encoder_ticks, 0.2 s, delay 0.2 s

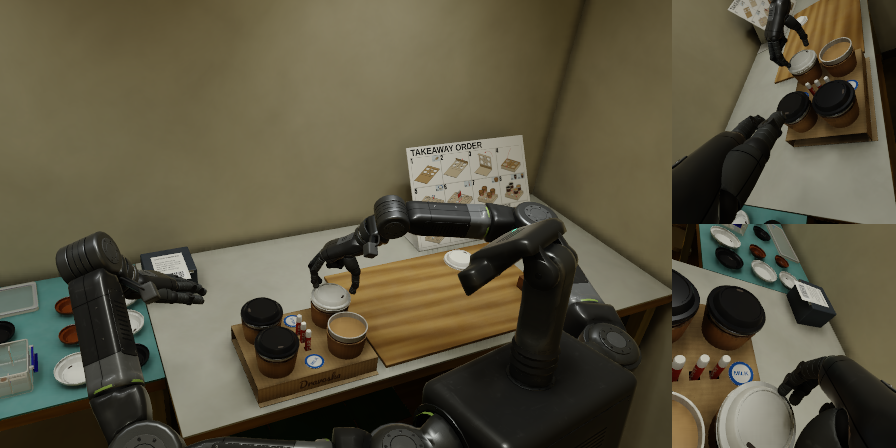R joints 108 27 -92 91 85 -59 27, 558 -10 133, 0 0 -100, 75 66 0, 67, tips 14 5 124, 23 88 125, 6 86 124, -10 41 62, -22 40 56. L joints 98 63 -58 72 110 -98 -47, 503 399 219, 0 0 -100, -43 90 0, 30, tips 56 -104 75, 26 -143 96, 4 -153 102, -18 -145 97, -40 -123 85. Torso joints 222. Base. Camera -311 611 933, 70 -49 -51, -54 -84 7
3277,2358,1004,3084,3013,1373,2350,67,14,5,124,23,88,125,6,86,124,-10,41,62,-22,40,56,3160,2760,1386,2862,3303,928,1511,30,56,-104,75,26,-143,96,4,-153,102,-18,-145,97,-40,-123,85,222,0,0,2048

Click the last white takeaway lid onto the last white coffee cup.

3275,2484,1005,3097,3068,1374,2230,86,14,-4,124,23,97,125,6,98,124,-10,41,64,-22,40,57,3159,2761,1386,2862,3304,930,1509,29,55,-104,75,26,-143,96,4,-153,102,-18,-145,97,-40,-123,85,223,0,0,2048
